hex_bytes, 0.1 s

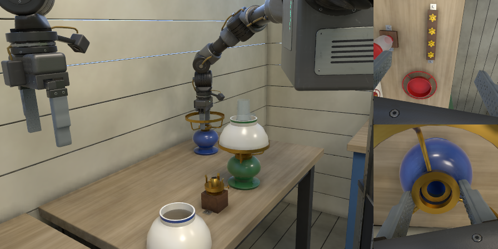R 65 392 1446, 0 100 0, -36 0 -93, 60. L -229 136 507, 0 100 0, 69 0 -73, 110. Base. Camera 1279, -1 26 97, 100 5 0

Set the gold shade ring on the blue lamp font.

7FF80182A8008008008C6800800800800800800000800800800
